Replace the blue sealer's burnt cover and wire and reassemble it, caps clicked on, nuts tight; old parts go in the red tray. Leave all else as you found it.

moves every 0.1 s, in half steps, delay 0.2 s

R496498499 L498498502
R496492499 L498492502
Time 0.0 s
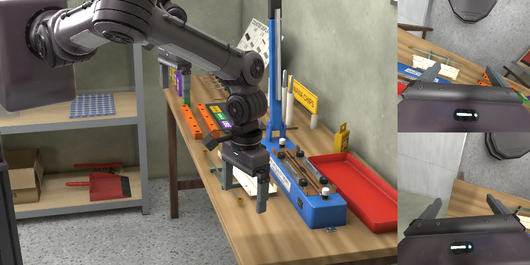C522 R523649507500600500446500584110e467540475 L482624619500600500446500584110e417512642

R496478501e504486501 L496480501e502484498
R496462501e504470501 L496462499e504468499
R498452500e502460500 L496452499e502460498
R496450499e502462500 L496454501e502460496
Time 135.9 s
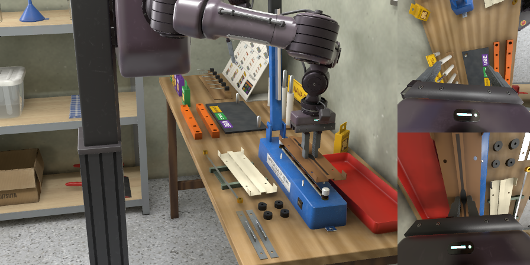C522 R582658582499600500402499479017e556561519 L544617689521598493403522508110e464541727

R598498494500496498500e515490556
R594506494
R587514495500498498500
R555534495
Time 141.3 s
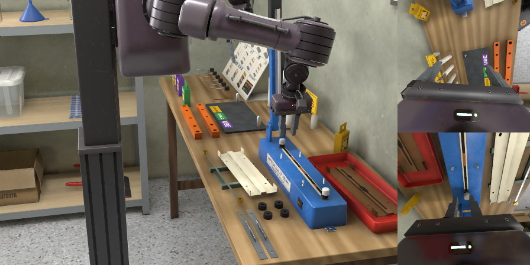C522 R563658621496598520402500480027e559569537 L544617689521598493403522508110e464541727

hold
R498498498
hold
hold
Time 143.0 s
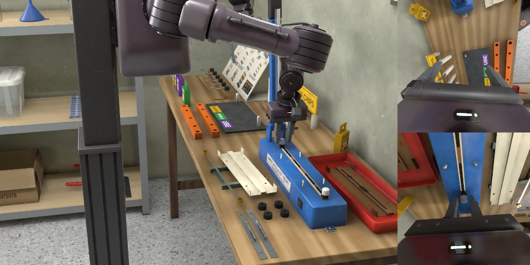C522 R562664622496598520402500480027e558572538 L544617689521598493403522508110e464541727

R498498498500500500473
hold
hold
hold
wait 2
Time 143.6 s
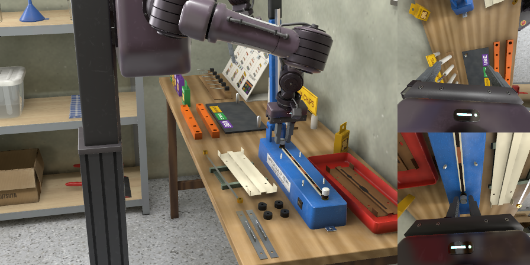C522 R562664622496598520402500480017e558572538 L544617689521598493403522508110e464541727

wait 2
R498492498
R498486498502502502500
R498480498
R498478498
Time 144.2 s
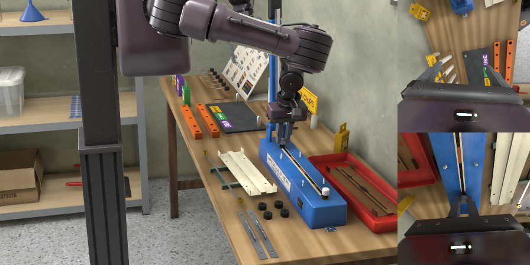C522 R562663622496598520402500481017e558572537 L544617689521598493403521507110e464541727

R498484498
R498486498
hold
R500496498
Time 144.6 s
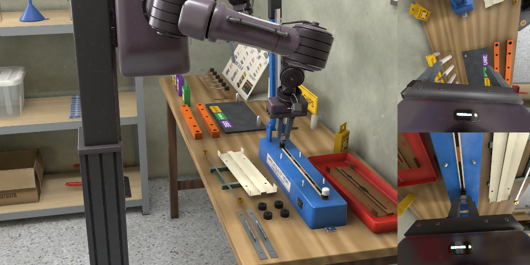C522 R562659622495598521402499481017e558571537 L544617689521598493403522508110e464541727

hold
R498498498
R497498496
R490500485
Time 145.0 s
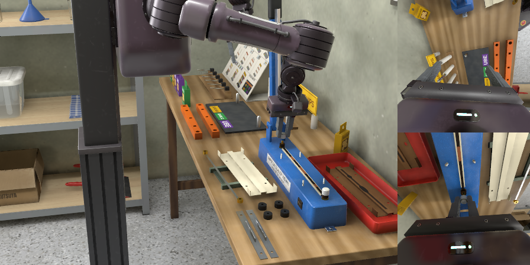C522 R562659622495598521402499481017e558570536 L544617689521598493403522508110e464541727

R484500470
R478500455
R472502448500498498500e495492459
R477510459e496496471
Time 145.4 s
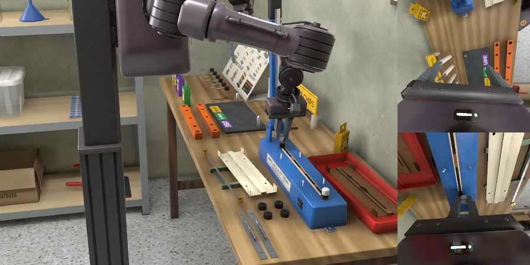C522 R558659615496598521402500481017e557571530 L544617689521598493403522508110e464541727

R487518476e496506487
R493524491e496512498
R499524496e498512504
R500522498e497514506
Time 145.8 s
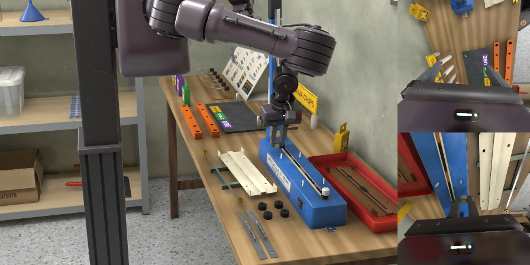C522 R556663610496598521402500480017e556571526 L544617689521598493403522508110e464542727

R498520498
hold
R498502498500500500510
hold
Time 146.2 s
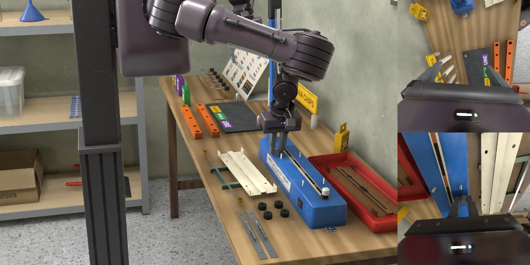C522 R556667610496598521402500480017e556573526 L544617689521598493403522508110e464542727

hold
hold
hold
hold
hold
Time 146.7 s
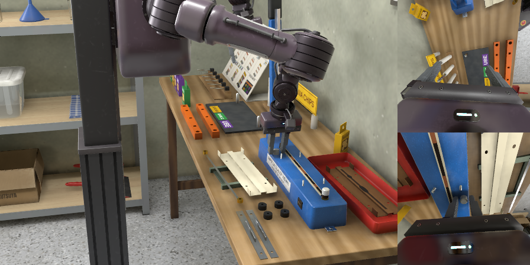C522 R556667610496598521402500480027e556573526 L544617689521598493403522508110e464542727

hold
R499478496
R502458488498500500500
R511452463494500497500
R519458434492500497500
R525474413492500499500
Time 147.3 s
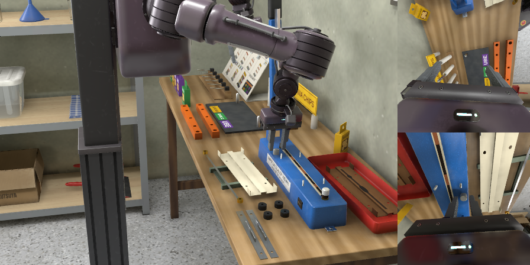C522 R557662608496598519402500480027e556570523 L544617689521598493403522508110e464542727

R529490401492500499500e482474437
R531498399492500499500e478476439
R531500399492500499500e473482442
R531500399492500499500e471486446
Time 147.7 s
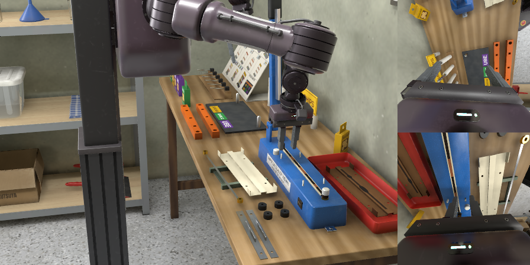C522 R563657589498599513402501480027e552564509 L544617689521598493403522508110e464542727

R529498399490500499500e472484452
R529498399490500499500e471484456
R531498399492500497500e469484458
R531498401492500497500
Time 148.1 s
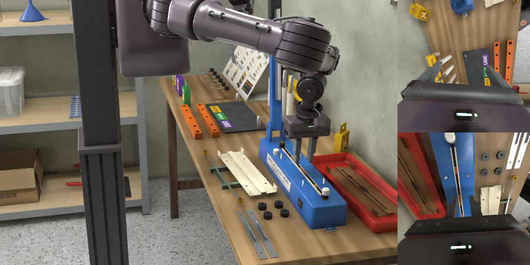C522 R570657567498600507402500480027e545560497 L544617689521598493403522508110e464542727

R528500409492500499500
R521506432494500499500
R511512459
R502510482
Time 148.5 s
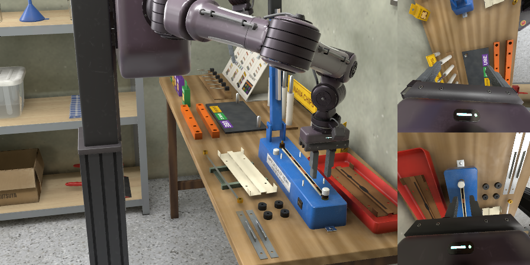C522 R577657545500600501402500480027e538558489 L544617689521598493403522508110e464542727

R499502496498500498500
hold
hold
hold
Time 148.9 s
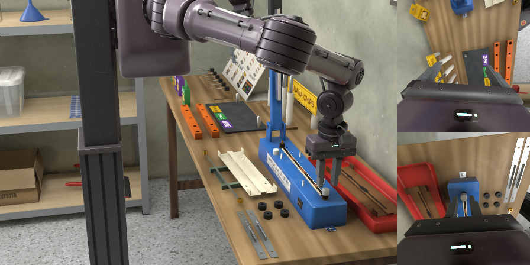C522 R578659543500600500402500480027e537558488 L544617689521598493403522508110e464542727

R500500500
R500506500
R500516502500500502500
R498524504
R498524502
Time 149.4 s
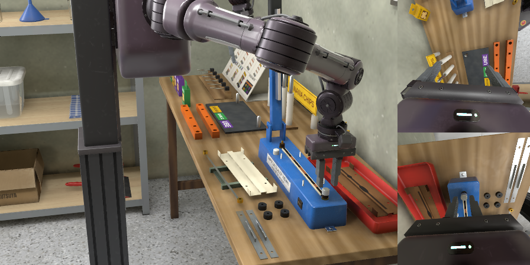C522 R578660543500600500402500480027e538559489 L544617689521598493403522508110e464542727

R498518500
hold
hold
R498498500500502500473
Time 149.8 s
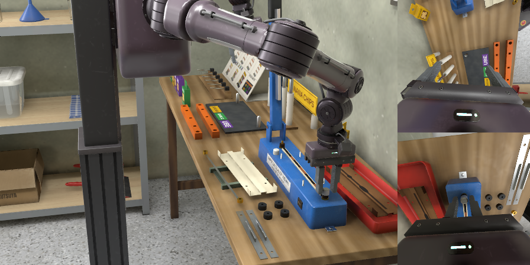C522 R578665543499600500402499480027e539561490 L544617689521598493403521508110e464542727

hold
hold
hold
hold
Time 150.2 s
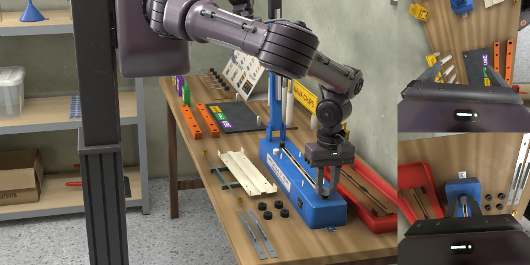C522 R578665543499600500402499481027e539561490 L544617689521598493403522508110e464542727

R500498498
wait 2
R500492498
R500486498500500498500
R500480500
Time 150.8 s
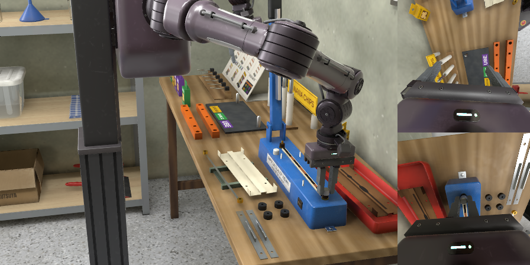C522 R578665543499600500402499481017e539561490 L544617689521598493403522508110e464542727

R500472500500498498500
R498470500
R498484498
hold
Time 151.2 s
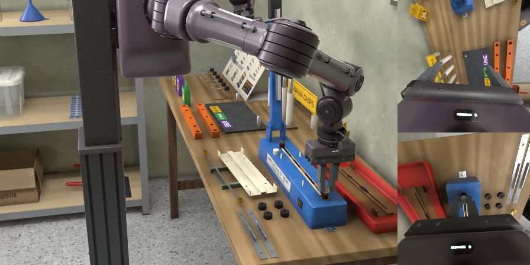C522 R578661543500600500402500480017e538559489 L544617689521598493403522508110e464542727

R500498500
hold
hold
hold
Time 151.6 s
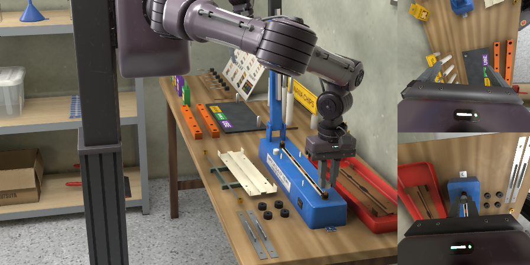C522 R578660543500600500402500480017e538559489 L544617689521598493403521508110e465542727

hold
R485498510
R471498522
R460498531
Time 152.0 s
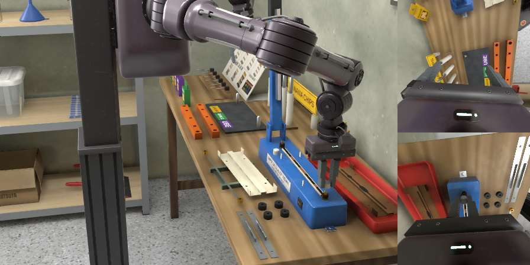C522 R578660544500600500402500480017e538559489 L544617689521598493403522508110e464542727

R455500535
R464510526
R480520514e512502514
R491524505e510506513
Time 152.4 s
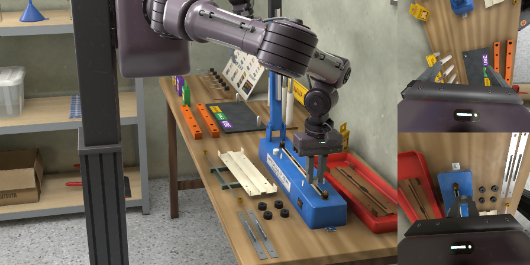C522 R569660550500600500402500480017e539561490 L544617689521598493403522508110e464542727

R498524500e507512511
R498524498
R498520498
R498512500
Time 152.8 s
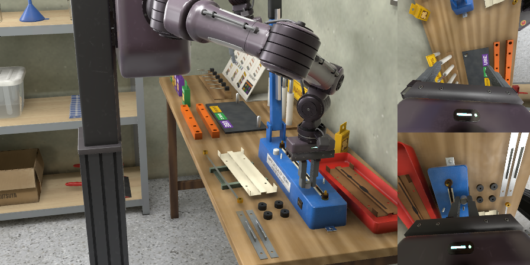C522 R568666552500600500402500480017e540562492 L544617689521598493403522508110e464541727

R498504500500502500510
hold
hold
hold
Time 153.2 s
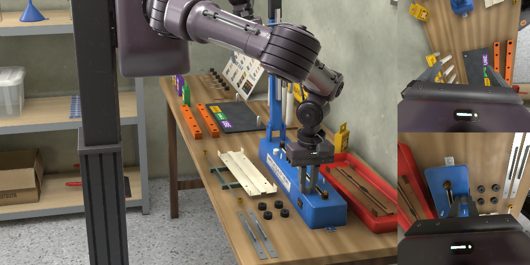C522 R568668552500600500402500481017e540563492 L544617689521598493403522508110e464542727

hold
hold
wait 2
R498484500
R500468498
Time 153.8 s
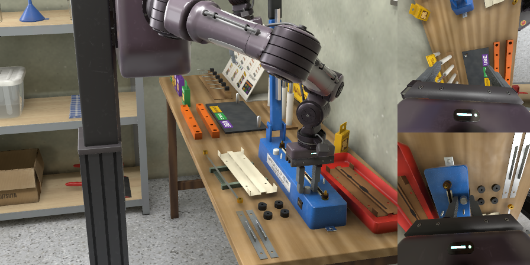C522 R568668552500600500402500481027e540563492 L544617689521598493403522508110e464542727

R507460491
R518460482
R534472470500498500500
R543488461
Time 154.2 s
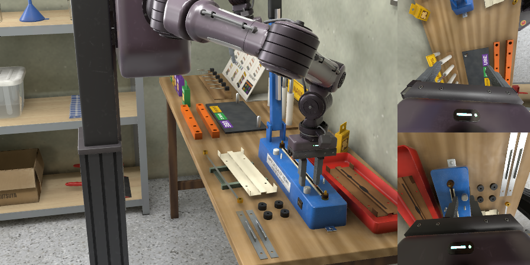C522 R570660550500600500402500481027e539560490 L544617689521598493403522508110e464542727

R534502468
R521508480
R507508491
R498502498498500498500
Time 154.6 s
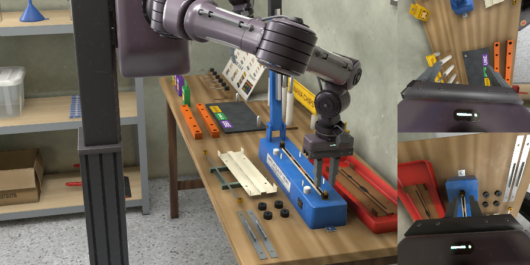C522 R578660543500600500402500480027e538559489 L544617689521598493403521508110e464542727

hold
R498498500500500500500
hold
hold
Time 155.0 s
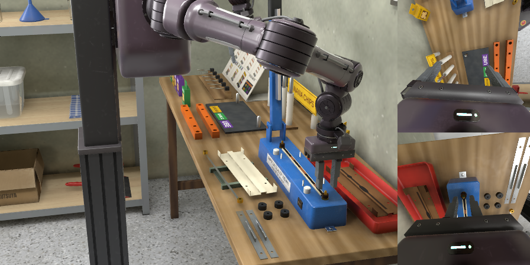C522 R578660543500600500402500480027e538559489 L544617689521598493403522508110e464542727

R498514502
R498528502
R498532500
R498528500e511504511
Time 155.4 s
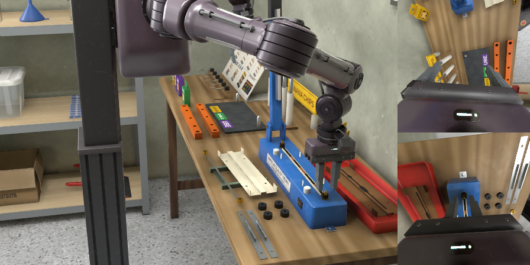C522 R578664543500600500402500480027e539561490 L544617689521598493403522508110e464542727

R496516499e507500507
hold
R498498500
R498498498500502500473
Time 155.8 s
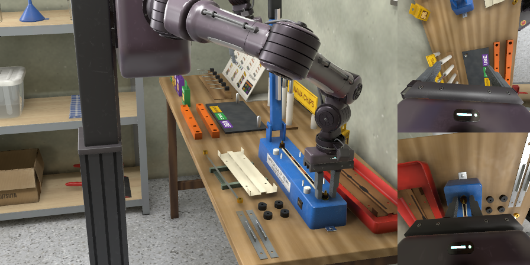C522 R578668543500600500402500480027e540562491 L544617689521598493403522508110e464542727

hold
R498500500
hold
hold
hold
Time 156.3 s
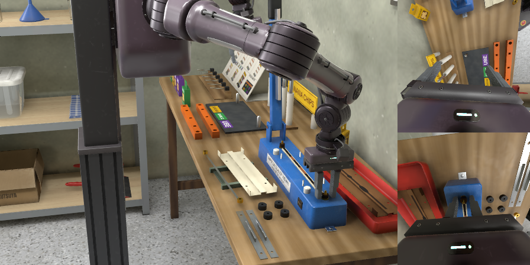C522 R578668543500600500402500481026e540562491 L544617689521598493403522508110e464542727

hold
hold
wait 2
R498484500
R500468500
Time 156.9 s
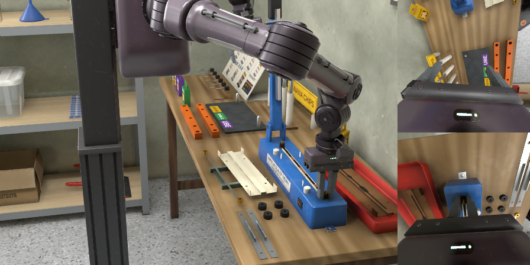C522 R577667543500600500402500481015e540562491 L544617689521598493403522508110e464542727

R500458498
R504458497502498500500
R531470494
R562484488500498500500
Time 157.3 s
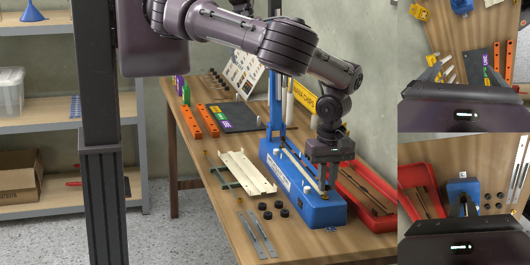C522 R578660543500600500402500480015e538559489 L544617689521598493403522508110e464542727

R587494485500496500500
R599498481500496500500
R599504481500496500500e545500558
R591512481
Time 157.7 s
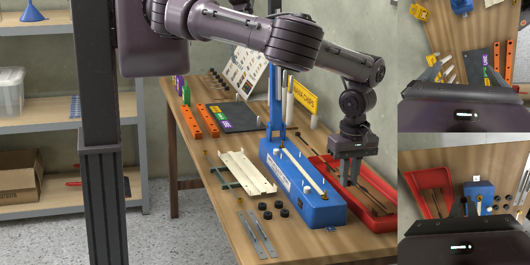C522 R596658540499600500402500478015e544559496 L544617689521598493403521508110e465542727

R562532486500498498500
R527554493500498498500
R506554497
R498542498500498498500
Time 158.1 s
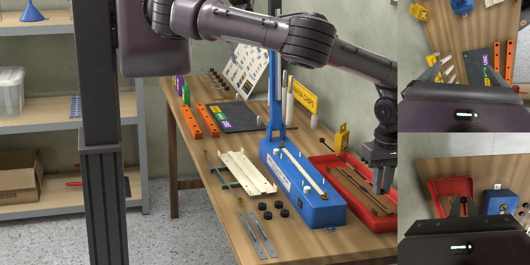C522 R611665537499600500403500476015e551562507 L544617689521598493403521508110e464542727

R496522498
hold
R498498500
hold
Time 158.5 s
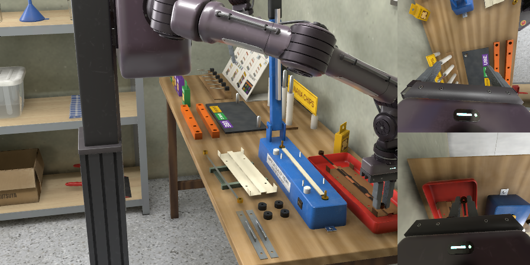C522 R611671537500600500403500475015e552565509 L544617689521598493403522508110e464542727

R498502500
R498516500
R496532501
R498542502
R498542500500502500500
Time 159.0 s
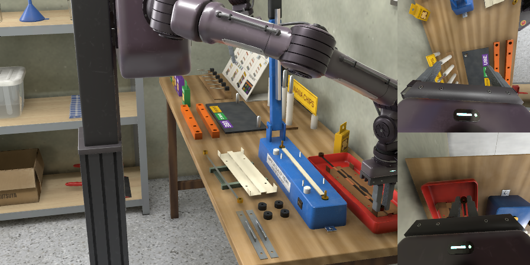C522 R611675537500600500403500475015e552567511 L544617689521598493403522508110e464542727

R498532500
R498520498500500500500
R496510498
hold
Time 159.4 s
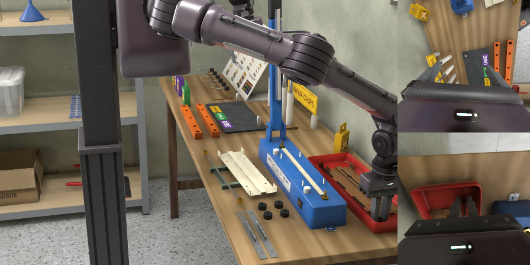C522 R611683537500600500403500476015e553572515 L544617689521598493403521508110e464542727

hold
hold
R498500500500500500510
R498500500500500500507
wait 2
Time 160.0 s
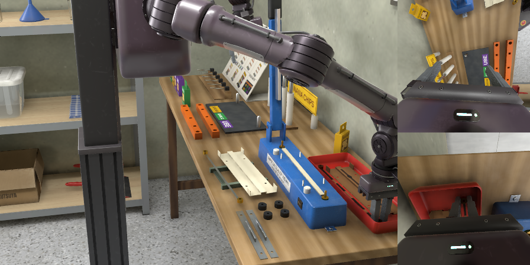C522 R611683537500600500403500476015e553572515 L544617689521598493403522508110e464542727

hold
hold
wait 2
R496476499
R496452499500500500493
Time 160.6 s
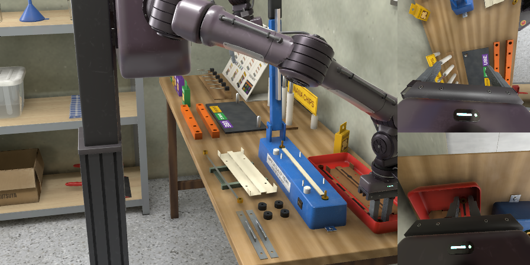C522 R611683537500600500403500476022e553572515 L544617689521598493403522508110e464542727

R498426498
R494410501e497450473
R477410509
R455426518500498500500
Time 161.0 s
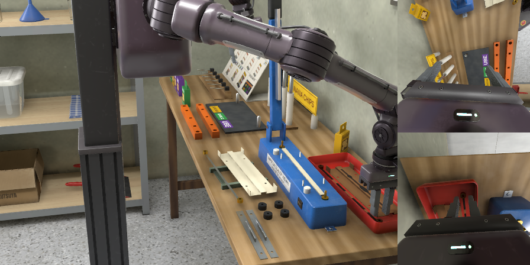C522 R611668537500600500403500476015e551564508 L544617689521598493403522508110e464542727

R429456531
R410482541
R402496544
R401498546500498502500
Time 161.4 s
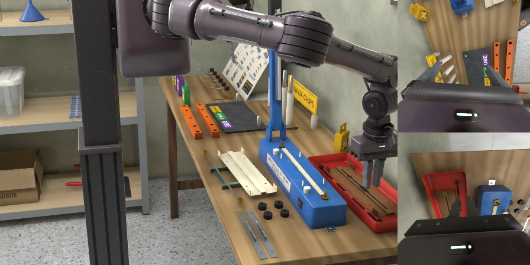C522 R599658543501600500403501475015e546559498 L544617689521598493403522508110e464542727

R401500546e493500491
R401500546
R401500546
R401500546
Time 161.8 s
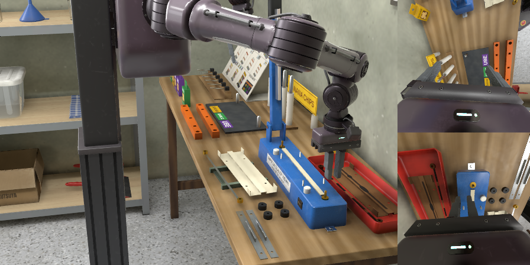C522 R577658553500600499403500474015e543559495 L544617689521598493403522508110e464542727

R404500544502498500500
R402498544
R401498546e520514531
R403500546e529512544
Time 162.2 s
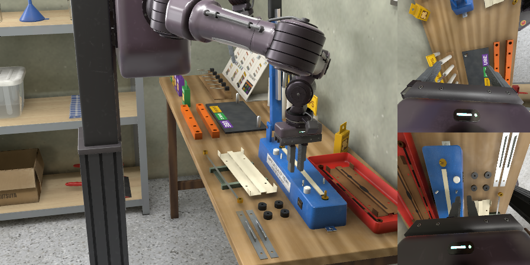C522 R553658564500600500404500473015e544562496 L544617689521598493403522508110e464542727

R401500546e537504557
R404502544500498502500e539508570
R408510541e538512580
R417524536e532520583
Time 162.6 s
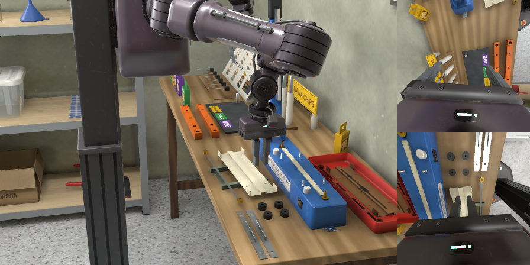C522 R534658574500600500404500473015e552564509 L544617689521598493403522508110e465541727

R449548522e515530554
R477566507e494548517
R494560499e486544496
R499544496
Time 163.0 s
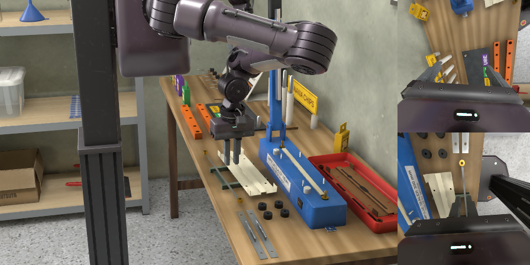C522 R520666581500600500404500472015e555572521 L544617689521598493403522507110e465541727

R500522498
R498506500
hold
hold
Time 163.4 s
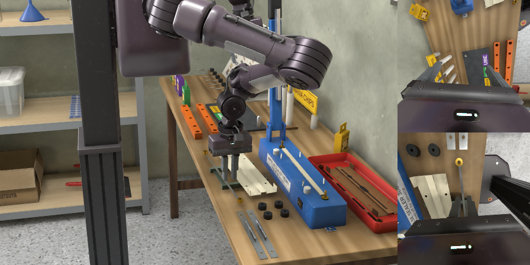C522 R520674580499600500404499472015e554576520 L544617689521598493403522508110e465541727

R494502515
R489506535
R485508555500498498500
R481510566
